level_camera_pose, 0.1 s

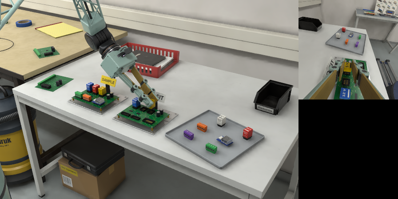R -13 669 1227, 62 63 -46, -59 0 -81, 26. Camera 753, -1 48 88, 100 3 0
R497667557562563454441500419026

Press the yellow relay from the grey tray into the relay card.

R496669557562563454441500419000
